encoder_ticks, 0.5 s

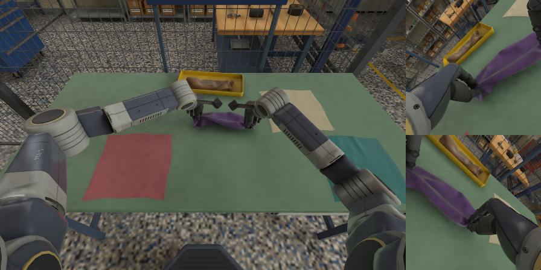R joints 39 54 -71 85 29 -74 39, 595 -183 901, -2 0 -100, 100 -4 -2, 0, tips 16 39 126, 22 53 126, 5 52 126, -13 47 122, -28 49 109. L joints 17 75 -91 70 46 -56 52, 630 19 910, 4 -1 -100, -97 22 -4, 0, tips 17 -37 125, 22 -51 126, 8 -50 127, -13 -46 122, -28 -49 109. Torso joints 597. Base. Head 0 52. Camera 110 -1 1451, 61 0 -79, 0 -100 0
2488,2663,1243,3014,2382,1209,2491,0,16,39,126,22,53,126,5,52,126,-13,47,122,-28,49,109,2240,2905,1009,2844,2576,1409,2639,0,17,-37,125,22,-51,126,8,-50,127,-13,-46,122,-28,-49,109,597,0,0,2048,2047,2641

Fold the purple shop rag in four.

2495,2706,1267,3039,2421,1191,2458,0,19,76,108,19,33,118,5,41,120,-13,47,122,-28,49,109,2245,2947,1023,2897,2566,1354,2701,0,19,-71,108,19,-32,117,5,-37,120,-13,-46,122,-28,-49,109,597,0,0,2048,2047,2641
